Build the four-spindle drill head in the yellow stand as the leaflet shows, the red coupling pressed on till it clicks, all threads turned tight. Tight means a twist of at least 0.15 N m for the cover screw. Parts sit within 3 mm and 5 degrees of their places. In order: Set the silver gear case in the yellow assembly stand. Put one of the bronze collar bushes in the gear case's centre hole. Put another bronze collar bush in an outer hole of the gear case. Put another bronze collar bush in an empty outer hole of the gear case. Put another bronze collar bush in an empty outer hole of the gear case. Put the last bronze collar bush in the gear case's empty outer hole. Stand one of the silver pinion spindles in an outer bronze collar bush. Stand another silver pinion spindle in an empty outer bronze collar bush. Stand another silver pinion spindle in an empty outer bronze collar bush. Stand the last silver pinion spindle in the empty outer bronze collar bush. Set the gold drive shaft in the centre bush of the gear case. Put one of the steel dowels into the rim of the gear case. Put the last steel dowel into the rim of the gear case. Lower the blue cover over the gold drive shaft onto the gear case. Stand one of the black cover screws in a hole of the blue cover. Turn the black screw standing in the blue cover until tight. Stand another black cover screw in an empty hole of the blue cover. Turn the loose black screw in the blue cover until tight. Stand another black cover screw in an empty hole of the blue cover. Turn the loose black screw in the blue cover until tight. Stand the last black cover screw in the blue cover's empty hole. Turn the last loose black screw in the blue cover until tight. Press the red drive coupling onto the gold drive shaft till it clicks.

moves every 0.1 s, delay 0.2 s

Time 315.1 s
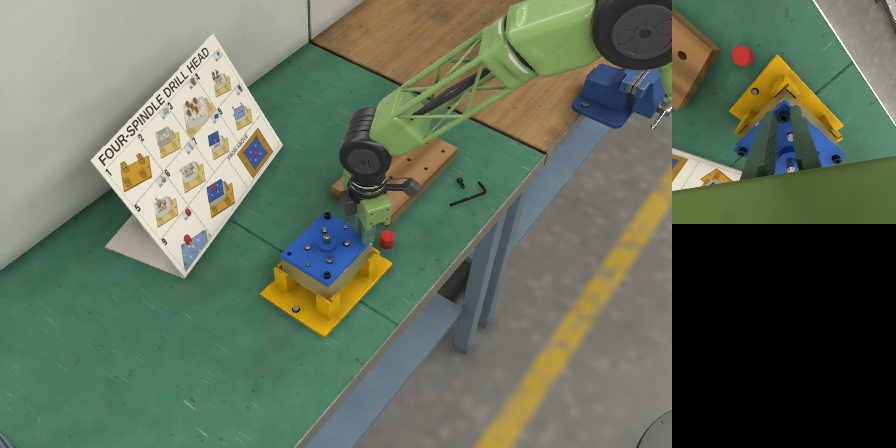C549 R513774479500600500550500413018e596633459

R500500500500461500500
R500500500500461500500
R500500500500461500500
R500500500500461499500
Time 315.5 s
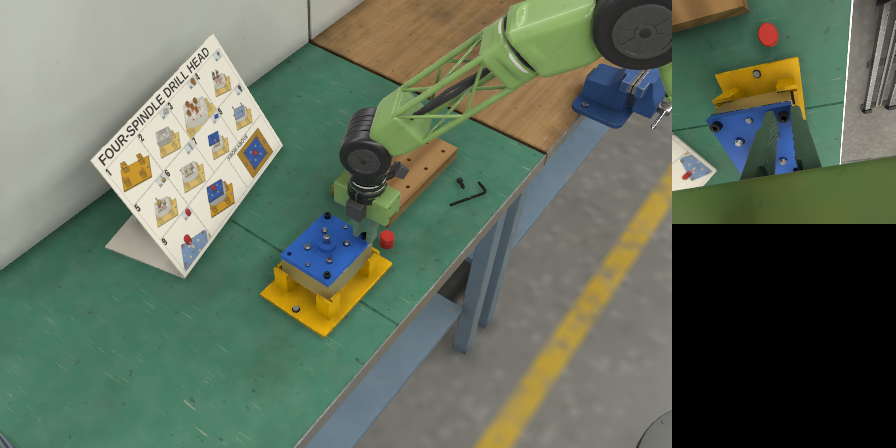C549 R513774479500600500590500457018e596633459

R500500500500461499500
R500500500500461500500
R500500500500460500500
R500500500500460500500
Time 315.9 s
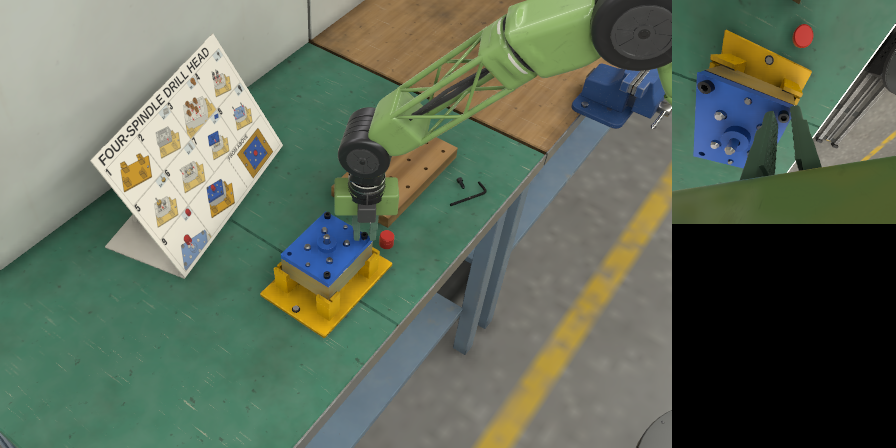C549 R513774479500600500599500515018e596633459

R500500500500461500500
R500499500500461500500
R500500500500461500500
R500501500500461500500
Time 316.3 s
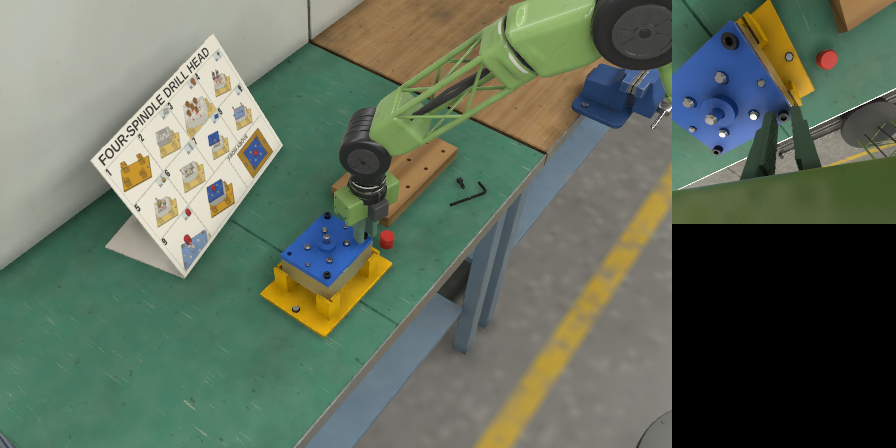C549 R513774479500600500577500563018e596633459

R500500500500461500500
R500500500500461500500
R500500500500461500500
R500500500500461500500
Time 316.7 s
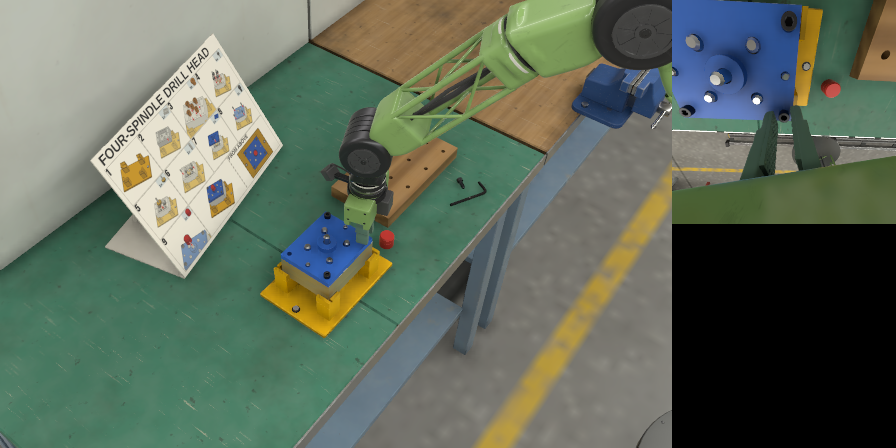C549 R512774479500600500520500598018e596633459

R500500500500461500500
R500500500500461499500
R500500500500461499500
R500500500500460500500
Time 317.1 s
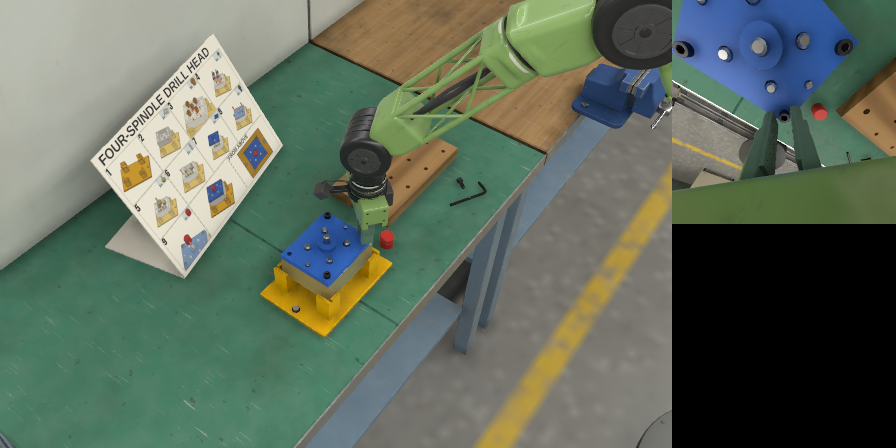C549 R513774479500600500461500592018e596633459

R500500500500460500500
R500500500500461500500
R500500500500461500500
R500499500500461500500
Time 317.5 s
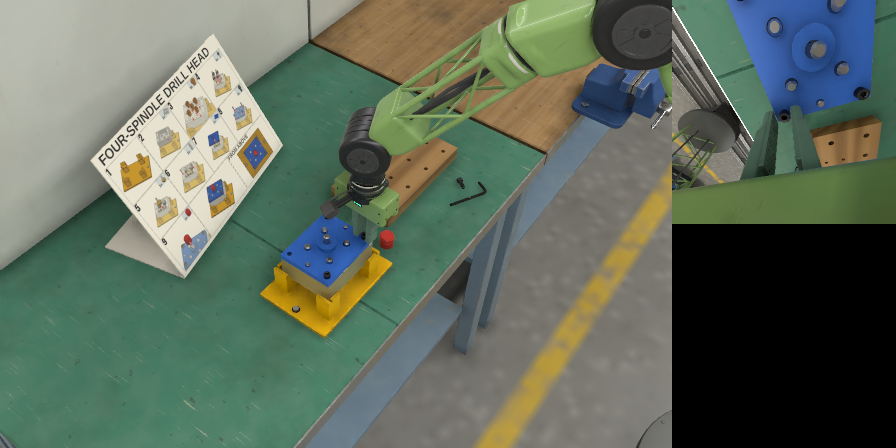C549 R512774479500600500416500554018e596634459

R500500500500461500500
R500501500500461500500
R500500500500461500500
R500500500500461500500
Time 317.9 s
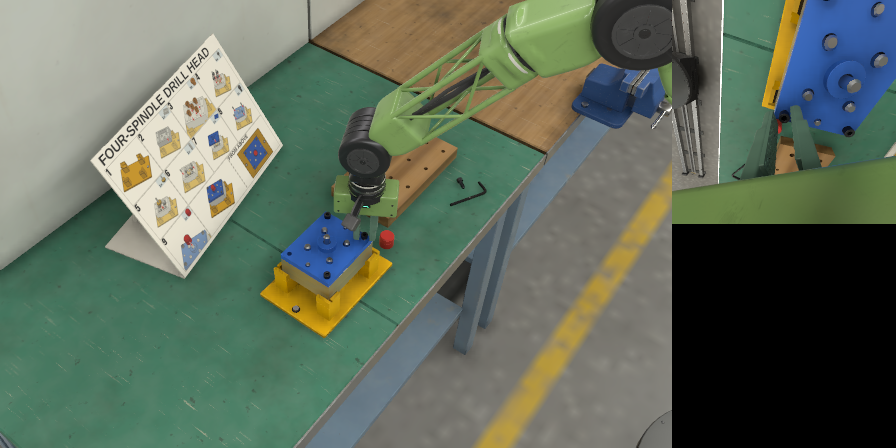C549 R513774479500600500400500504018e596633459

R500500500500463500482
R500500500500476500500
R500500500500491500500
hold
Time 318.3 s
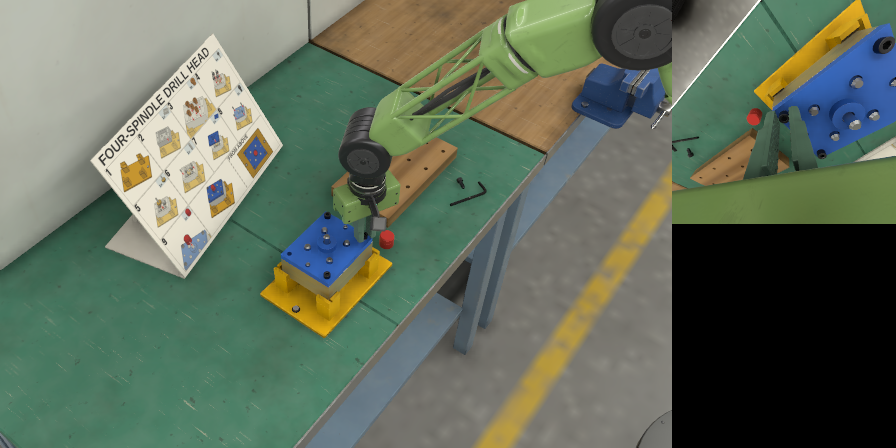C549 R512774479500600500414500448011e596633459

hold
hold
hold
hold
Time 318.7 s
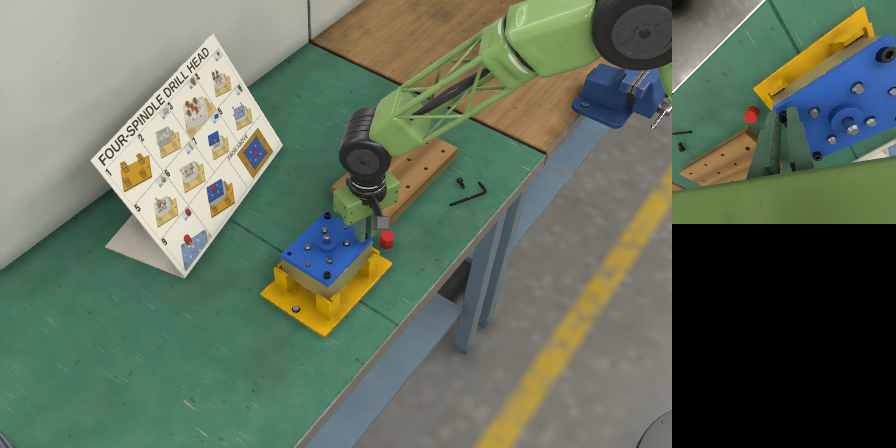C549 R512774479500600500415500447010e596633459

R500500500500517500500
R500500500500534500500
R500500500500539500500
R500500500500539500500
R500500500500539500500
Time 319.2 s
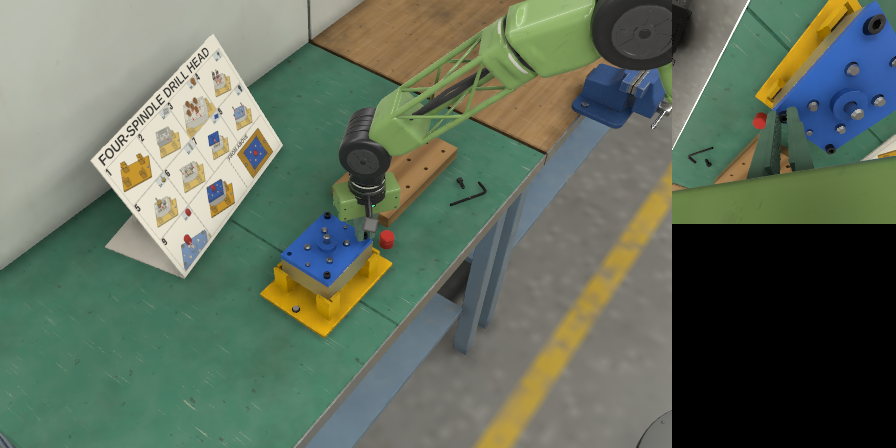C549 R512774479500600500401500485010e596633459

R500500500500539500500
R501500500500539500500
R501500500500539500500
R501500500500539500500
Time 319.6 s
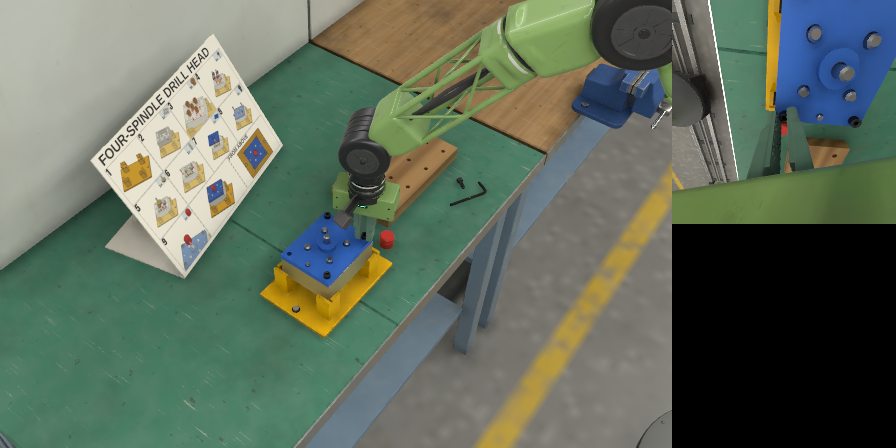C549 R512774479500600500410500544010e596633459

R501500500500539500500
R501500500500539500500
R501500500500540500500
R501500500500540500500
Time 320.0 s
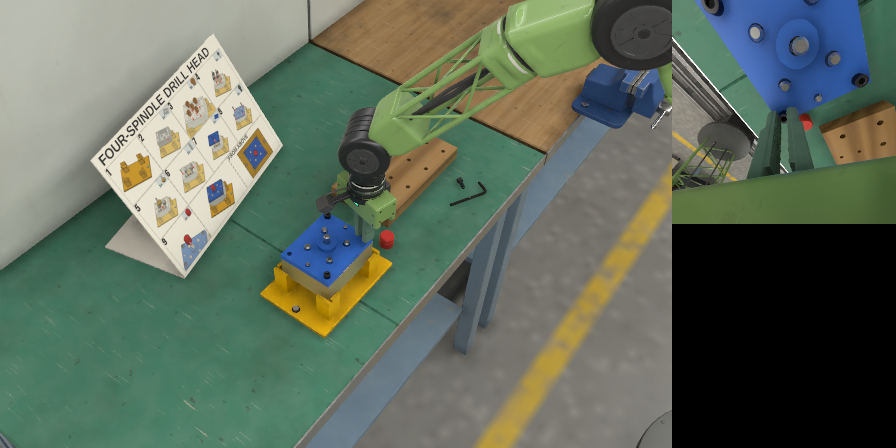C549 R512774479500600500450500587010e596634459

R501500500500539500500
R501500500500539500500
R501500500500539500500
R501500500500539500500
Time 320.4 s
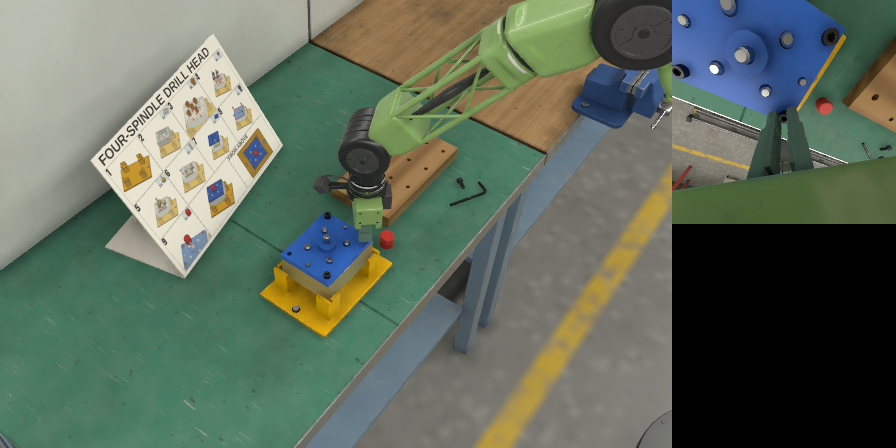C549 R512774479500600500501500600010e596634459

R501500500500539500500
R501500500500539500500
R501500499500539500500
R501500499500540500500
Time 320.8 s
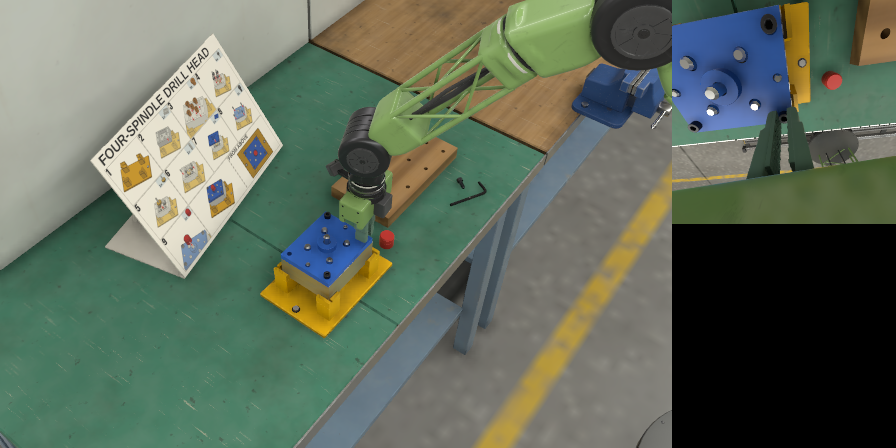C549 R512774479500600500564500577010e596634459

R501500499500540500500
R501500500500539500500
R501500499500539500500
R501500499500539500500
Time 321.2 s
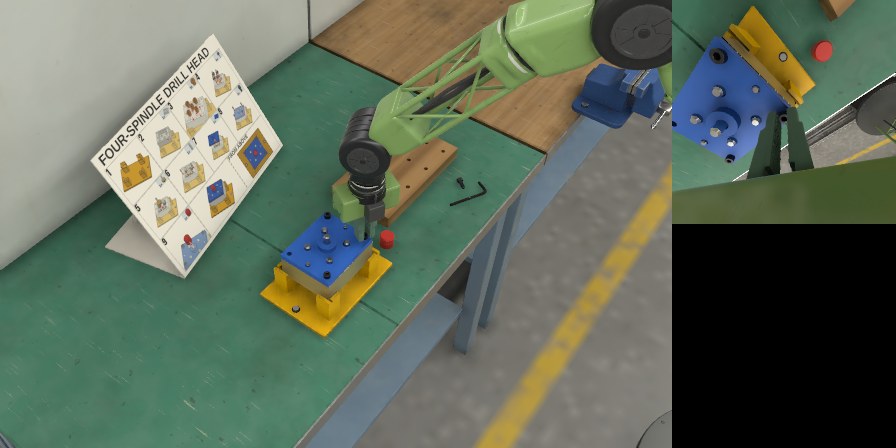C549 R512774479500600500596500527010e596634459

R501500499500539500500
R501500499500539500500
R500500499500539500500
R500500499500539500500
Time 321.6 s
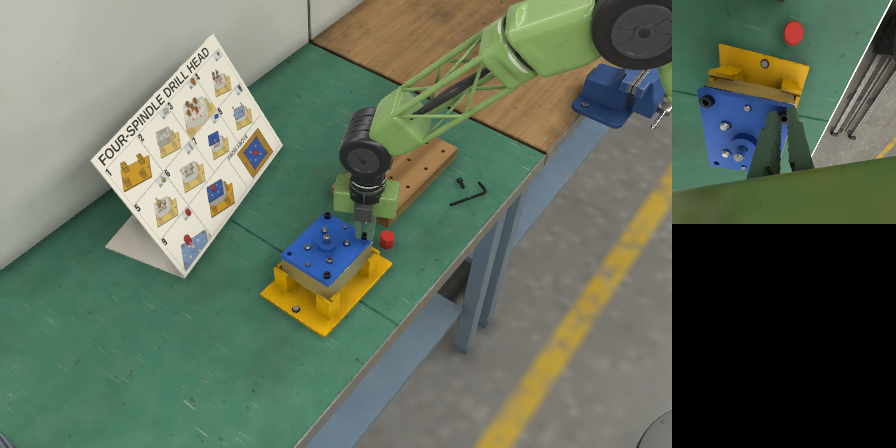C549 R512774479500600500595500467010e596633459

R500500499500539500500
R500500499500539500500
R500500499500540500500
R500500499500540500500
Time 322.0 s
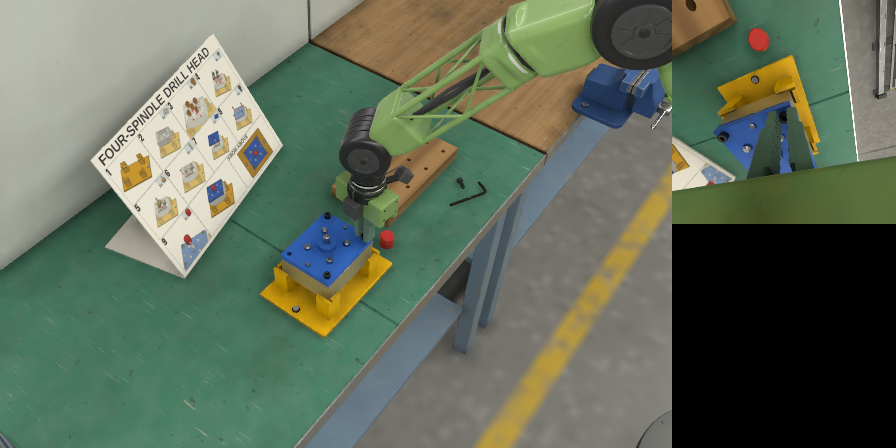C549 R513775479500600500565500424010e596633459

R500500500500539500500
R500500500500537500510
R500500500500524500508
hold
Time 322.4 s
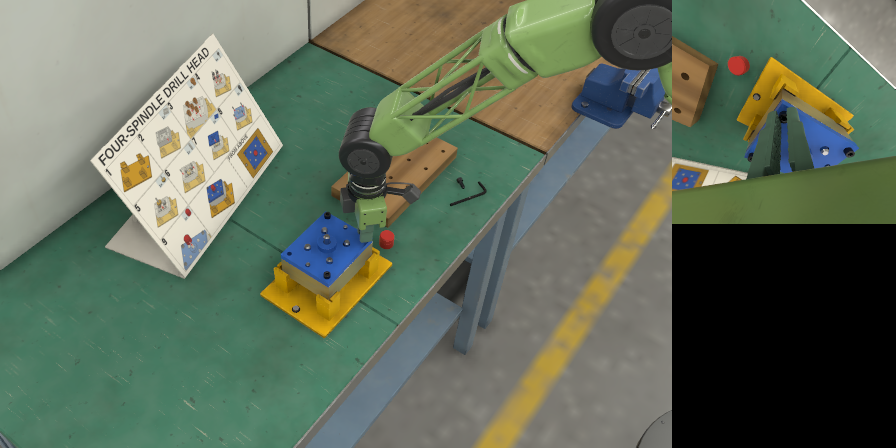C549 R513775479500600500504500400012e596634459

R500500500500501500500
hold
hold
R500500500500483500500
R500500500500466500500
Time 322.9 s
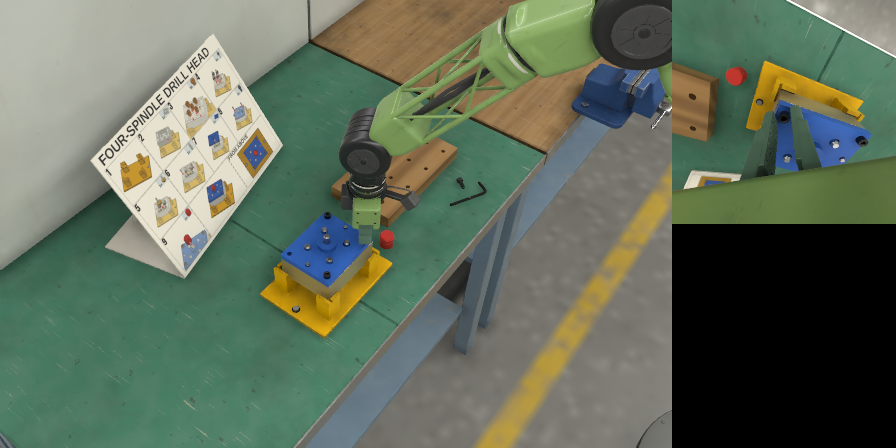C549 R513775479500600500496500400018e596634459

R500500500500461500500
R500500500500461500500
R500500500500461500500
R500500500500461500500
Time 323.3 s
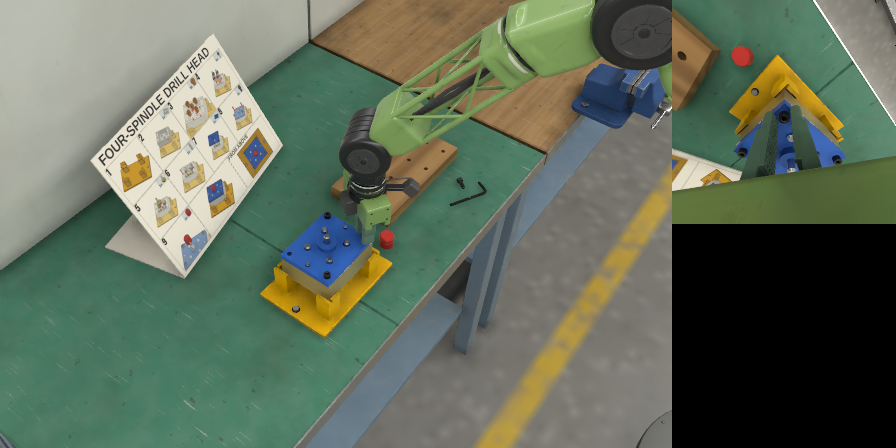C549 R513775479500600500550500413018e596633459

R500500500500461500500
R500500500500461500500
R500500500500461500500
R500500500500461500500
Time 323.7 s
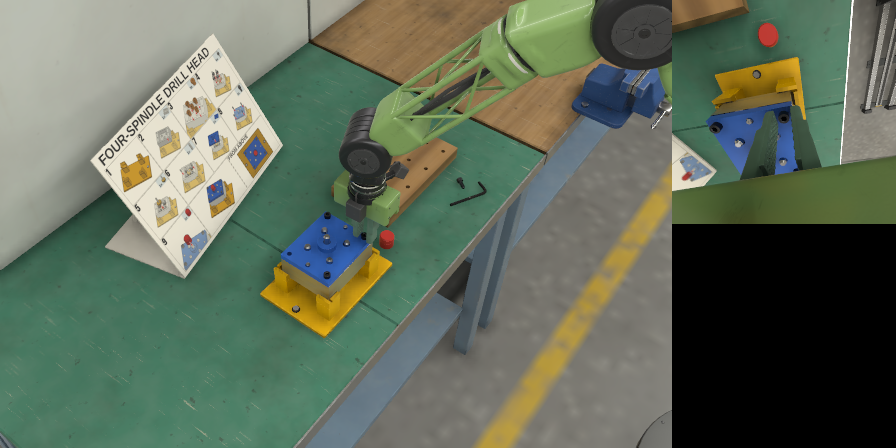C549 R513775479500600500590500456018e596633459

R500500500500461500500
R500500500500460500500
R500500500500460500500
R500500500500461500500
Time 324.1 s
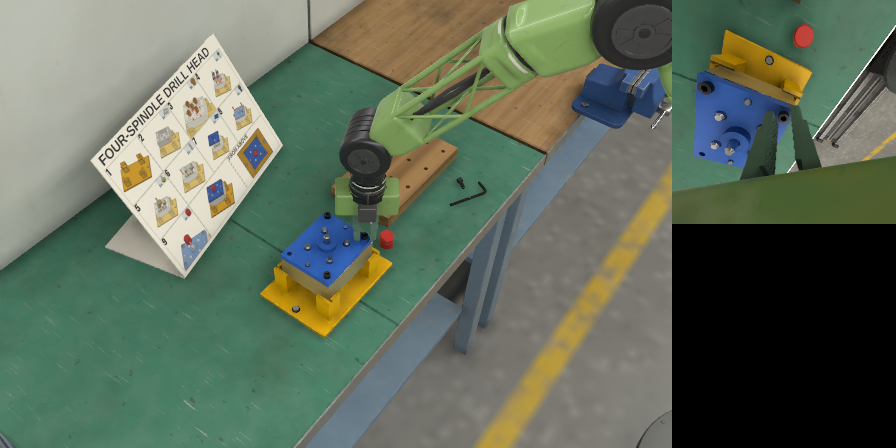C549 R513775479500600500599500516018e596633459

R500500500500461500500
R500500500500461500500
R500500500500461500500
R500500500500461500500
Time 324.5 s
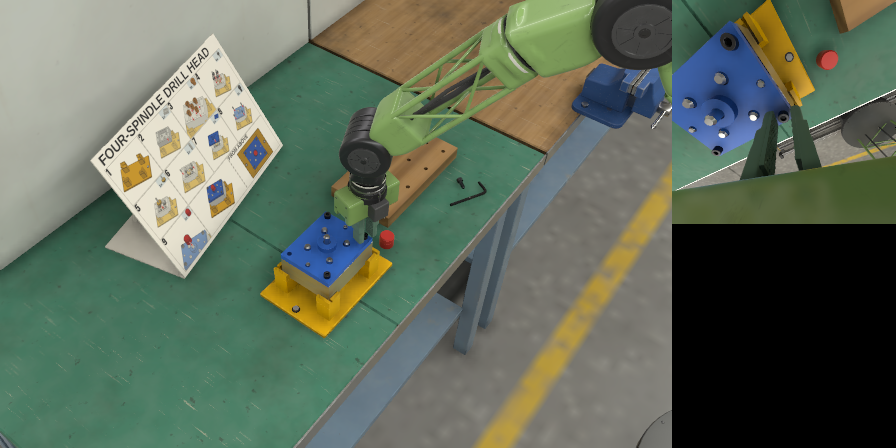C549 R513775479500600500572500569018e596633459

R500500500500461500500
R500500500500461500500
R500500500500461500500
R500500500500461500500
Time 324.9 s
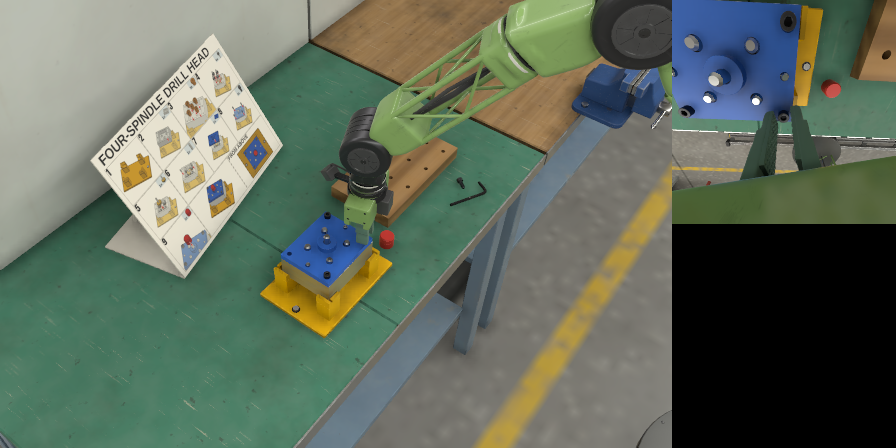C549 R513774479500600500521500598018e596633459

R500500500500461500500
R500500500500460500500
R500500500501460500500
R500500500501461500500
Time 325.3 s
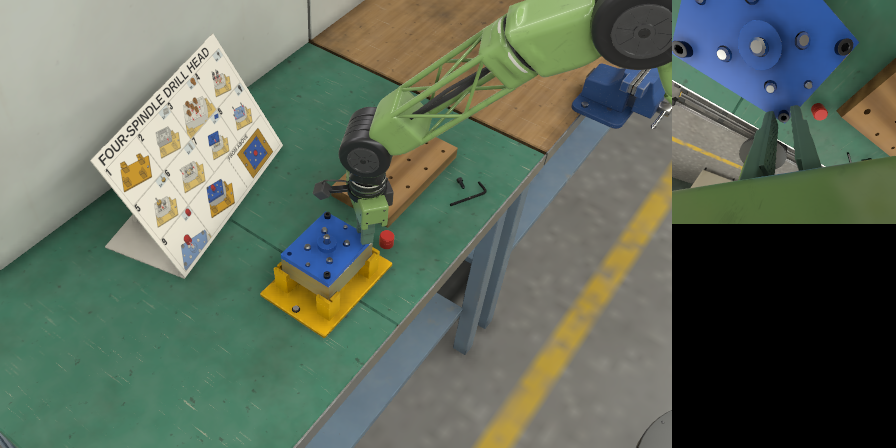C549 R513774479500600500461500592018e596634459

R500500499500461500500
R500500500500461500500
R500500500500461500500
R500500500500461500500
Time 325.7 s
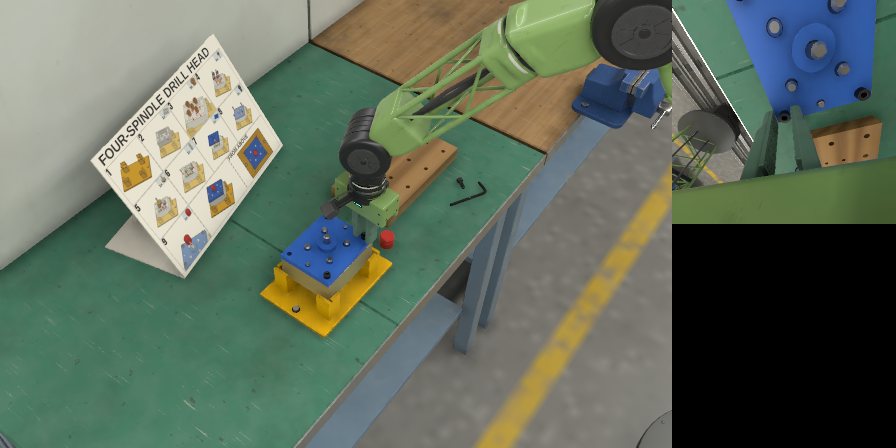C549 R513775479500600500420500560018e596633459

R500500500500461500500
R500500500500461500500
R500500500500461500500
R500500500500461500500
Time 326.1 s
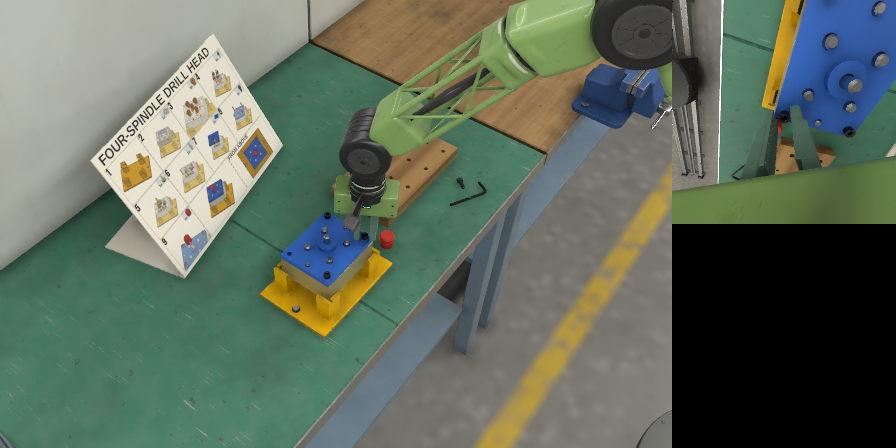C549 R513774479500600500400500504018e596633459

R500500500500462500482
R500500500500476500500
R500500500500492500500
hold
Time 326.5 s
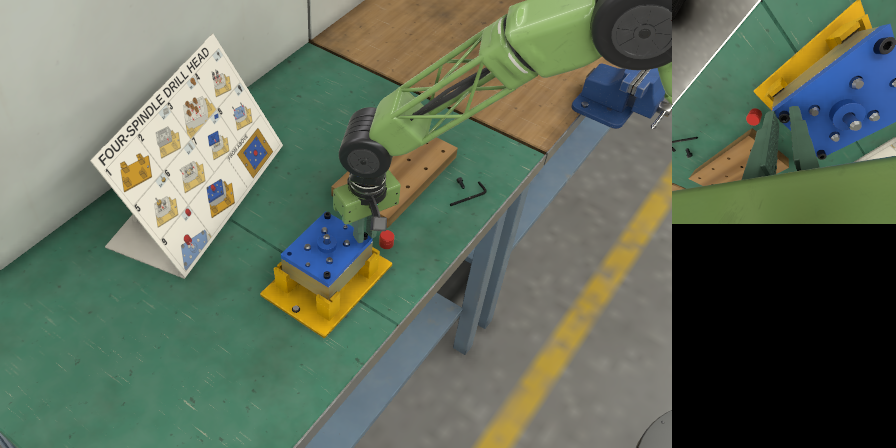C549 R512775479500600500414500448011e596633459

R500500500500500500500
hold
hold
hold
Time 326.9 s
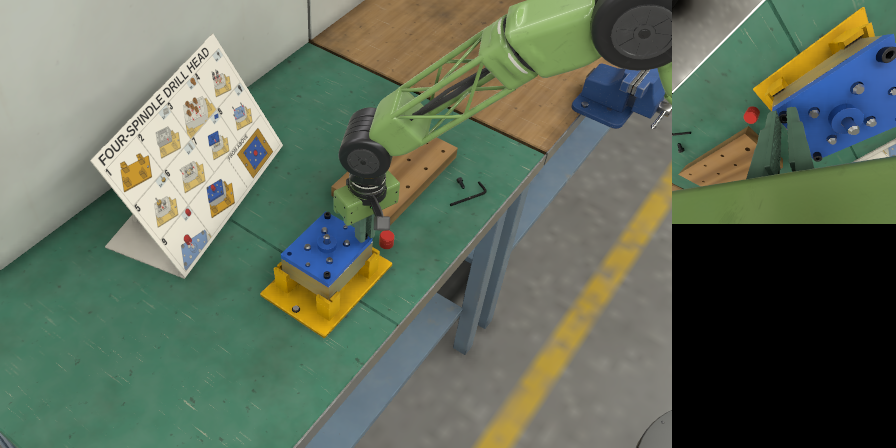C549 R512775479500600500415500447010e596634459

R500500500500517500500
R500500500500534500500
R500500500500539500500
R500500500500539500500
R500500500500539500500
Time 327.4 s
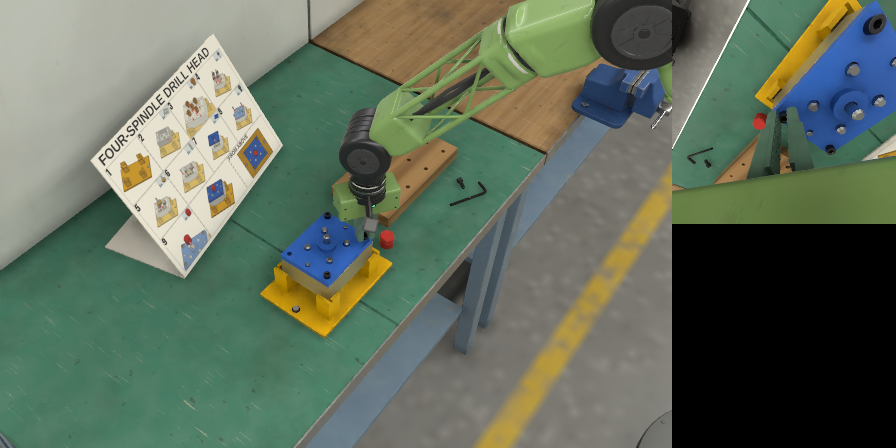C549 R512775479500600500403500478010e596634459

R500500500500539500500
R500500500500539500500
R501500500500539500500
R501500500500539500500
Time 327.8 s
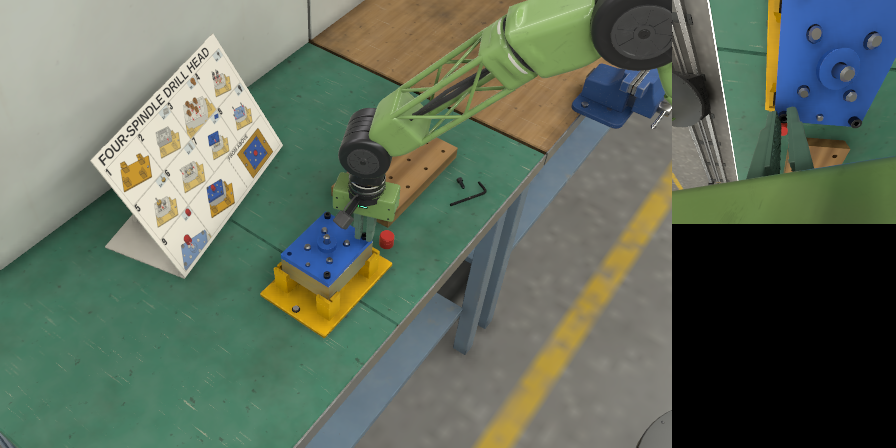C549 R512775479500600500407500537010e596634459

R501500500500539500500
R501500500500540500500
R501500500500540500500
R501500500500539500500
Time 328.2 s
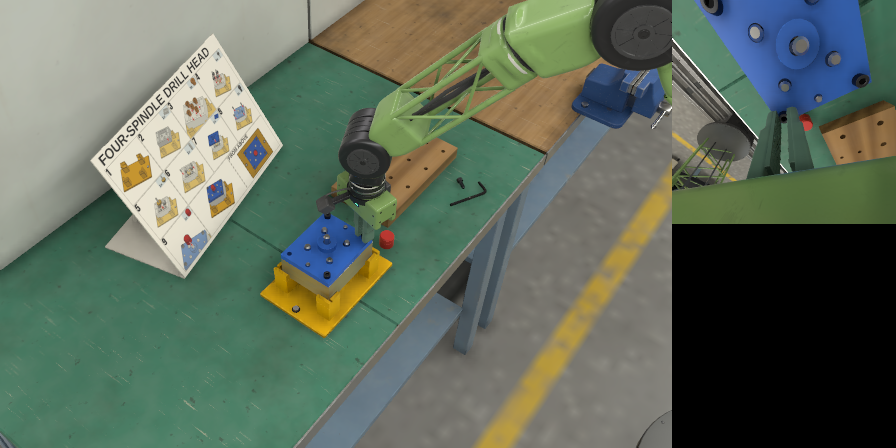C549 R512775479500600500451500587010e596634459

R501500500500539500500
R501500500500539500500
R501500500500539500500
R501500500500539500500
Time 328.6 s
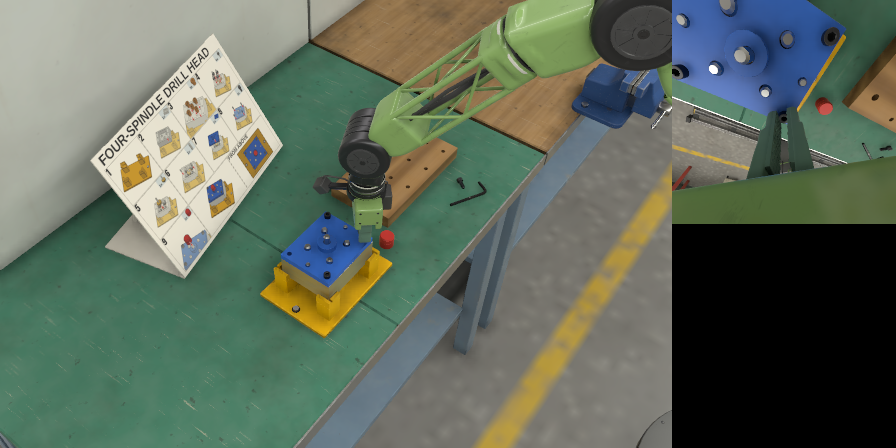C549 R512775479500600500509500600010e596634459

R501500500500539500500
R501500500500539500500
R501500499500539500500
R501500499500540500500
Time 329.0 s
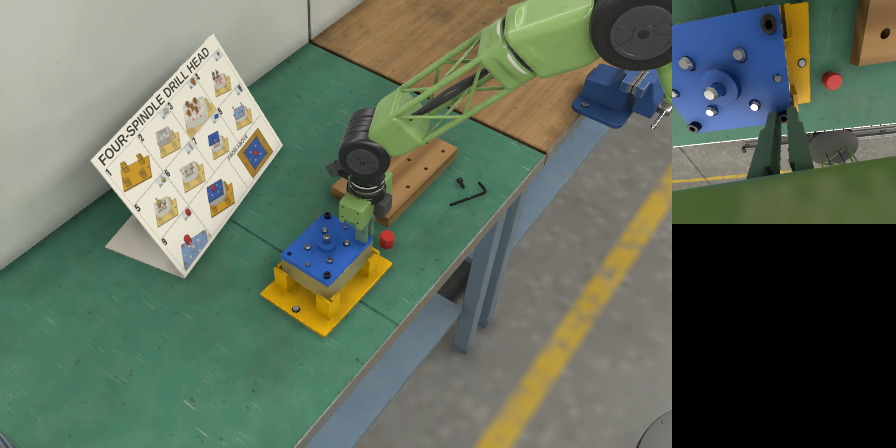C549 R512775479500600500564500577010e596634459

R501500499500540500500
R501500500500539500500
R501500500500539500500
R501500499500539500500
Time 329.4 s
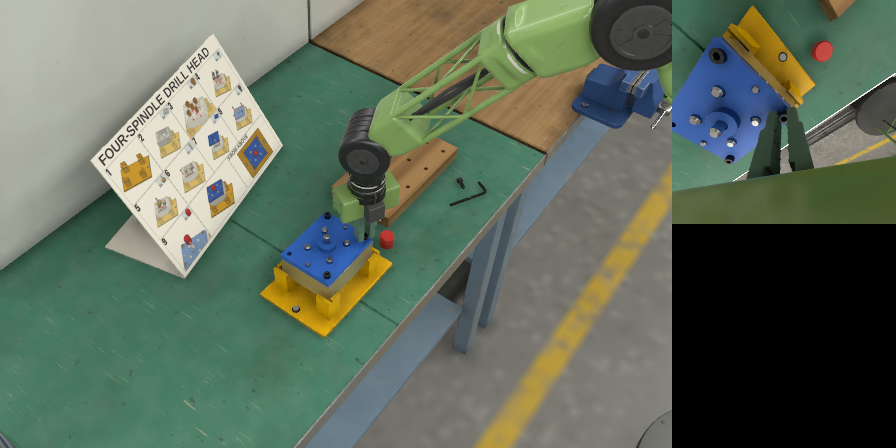C549 R512775479500600500596500527010e596634459

R500500499500539500500
R500500499500539500500
R500500499500539500500
R500500499500539500500
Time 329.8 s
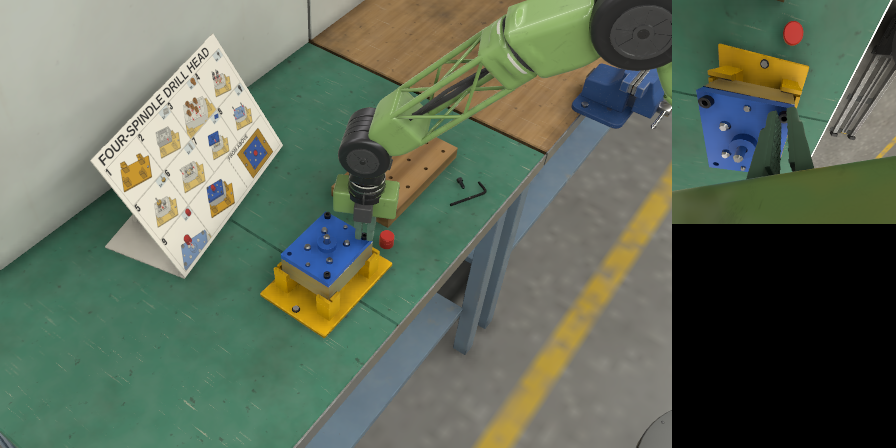C549 R512775479500600500595500467010e596634459

R500500499500539500500
R500500499500540500500
R500500500500540500500
R500500500500539500500
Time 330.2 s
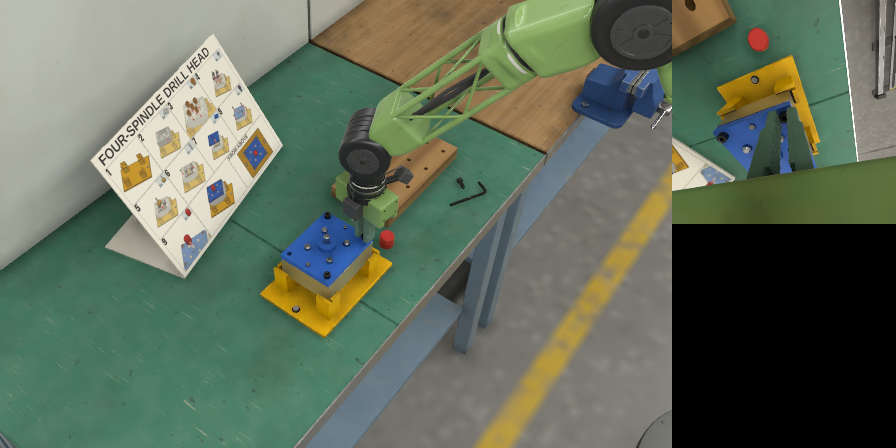C549 R513775479500600500559500419010e596634459

R500500499500539500500
R500500499500537500510
R500500500500524500508
R500500500500509500500
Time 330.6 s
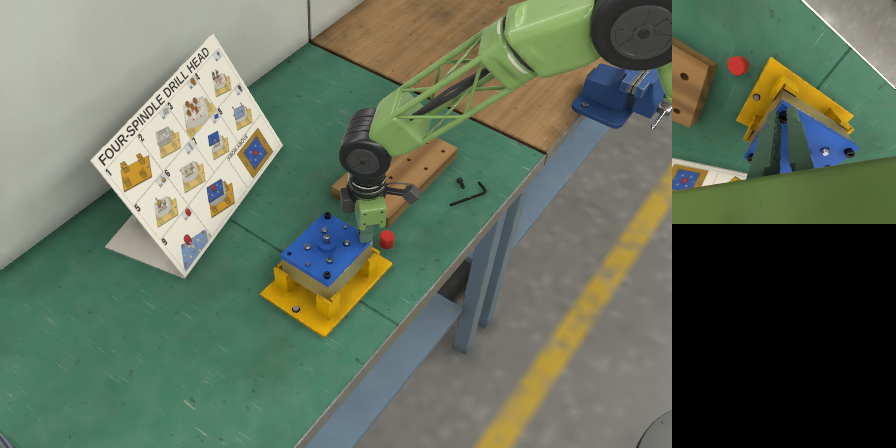C549 R513775479500600500511500401010e596634459

hold
hold
hold
R500500500500483500500
R500500500500466500500
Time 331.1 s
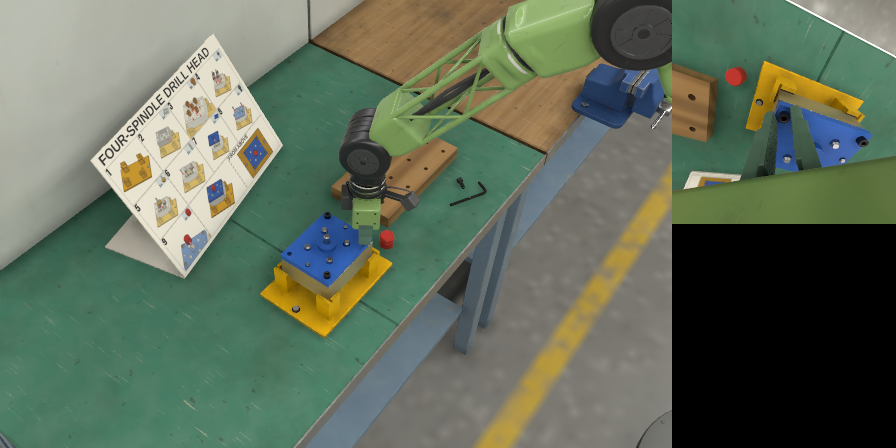C549 R513775479500600500496500400018e596634459

R500500500500461500500
R500500500500461500500
R500500500500461500500
R500500500500461500500
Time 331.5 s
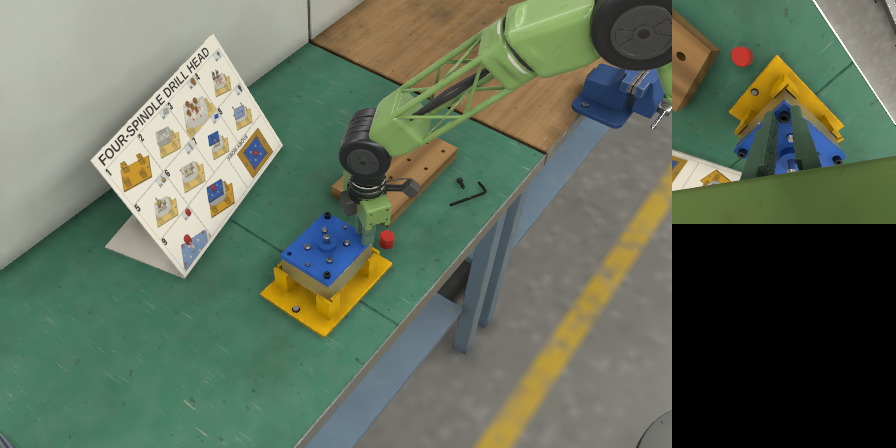C549 R513775479500600500549500413018e596634459

R500500500500461500500
R500500500500460500500
R500500500500460500500
R500500500500461500500
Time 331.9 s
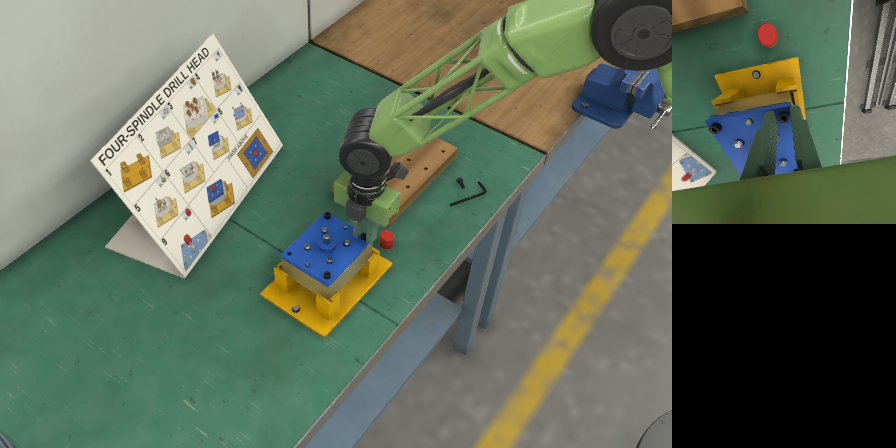C549 R513775479500600500590500457018e596634459

R500500500500461500500
R500500500500461500500
R500500500500461500500
R500500500500461500500
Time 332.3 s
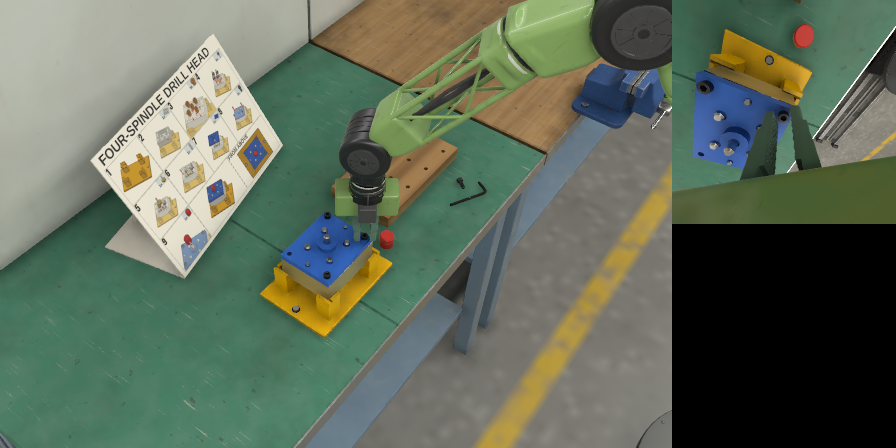C549 R513775479500600500600500508018e596634459

R500500500500461500500
R500500500500461500500
R500500500500461500500
R500500500500461500500
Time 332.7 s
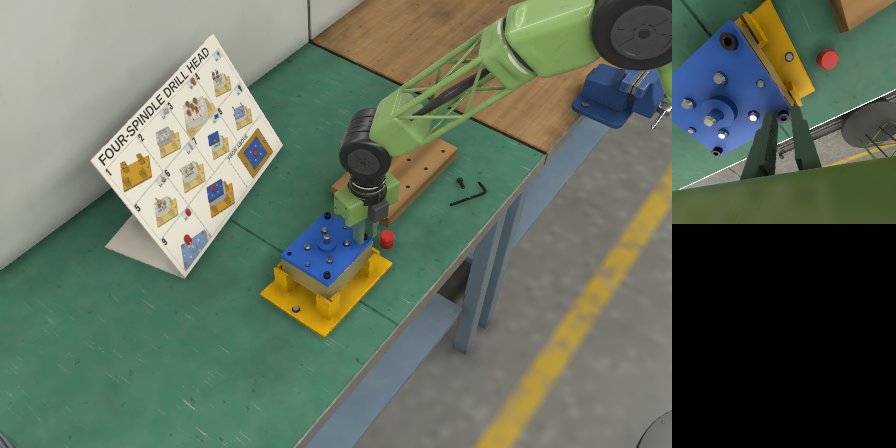C549 R513775479500600500573500569018e596634459

R500500500500461500500
R500500500500460500500
R500500500500460500500
R500500500500461500500
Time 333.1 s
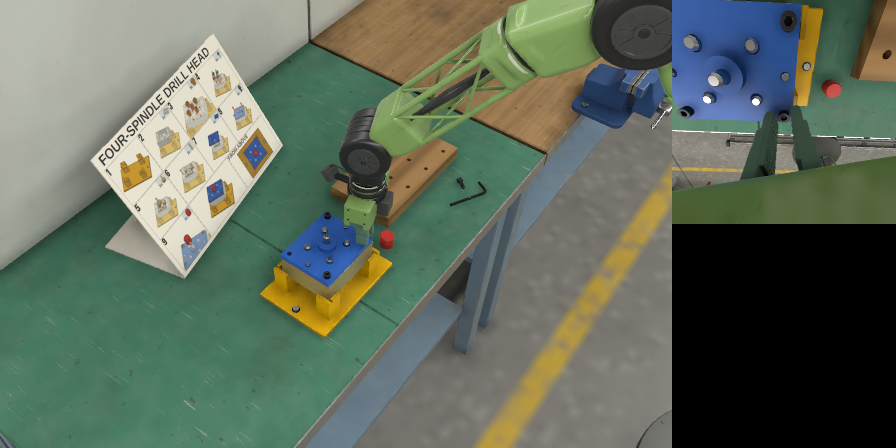C549 R513775479500600500528500596018e596634459

R500500500500461500500
R500500500500461500500
R500500500500461500500
R500500500500461500500
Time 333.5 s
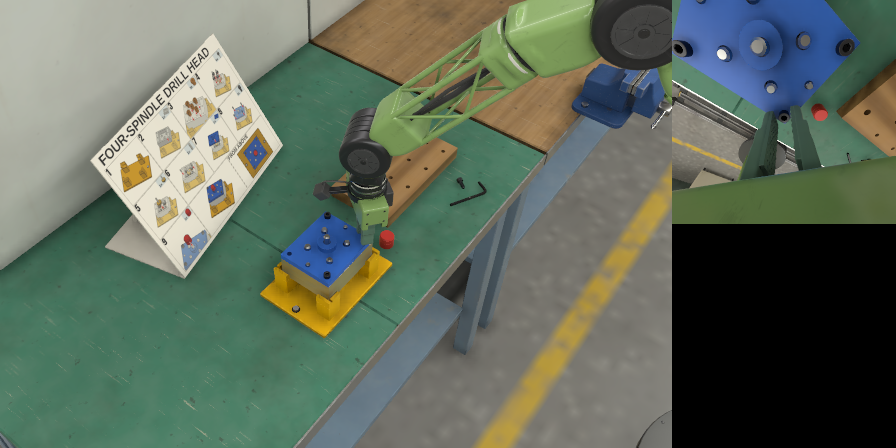C549 R513775479500600500468500595018e596634459

R500500500500461500500
R500500500500461500500
R500500500500461500500
R500500500500461500500
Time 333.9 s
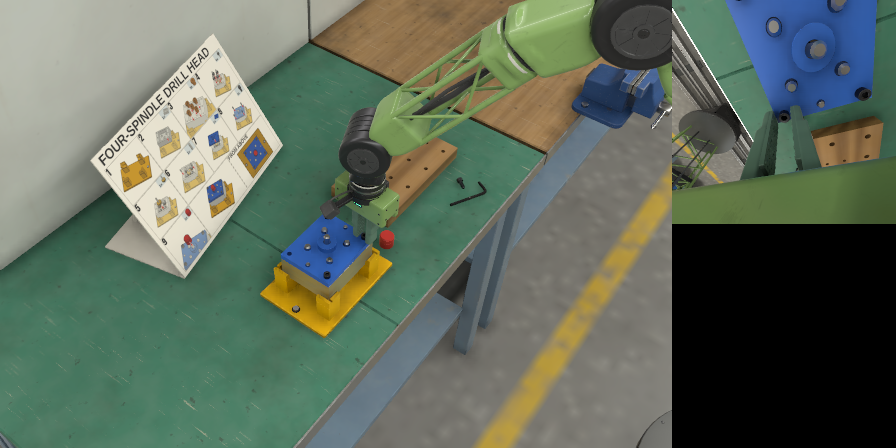C549 R513775479500600500416500554018e596634459

R500500500500460500500
R500500500500460500500
R500500500500461500500
R500500500500461500500
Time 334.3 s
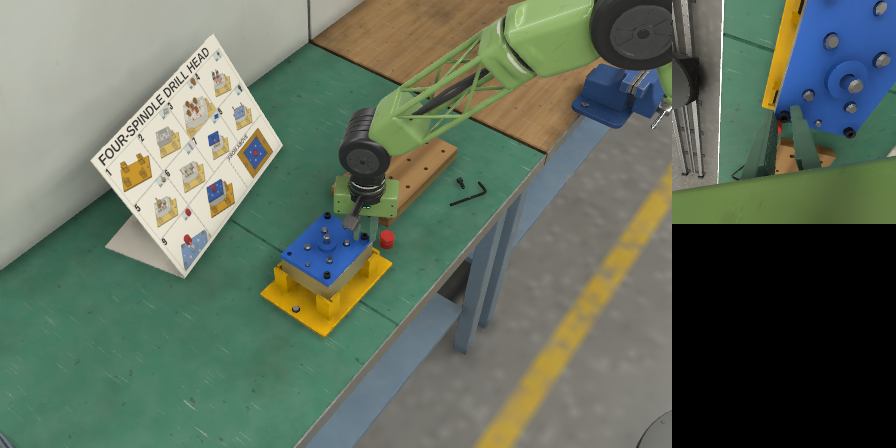C549 R513775479500600500400500496018e596634459

R500500500500463500482
R500500500500476500500
hold
hold
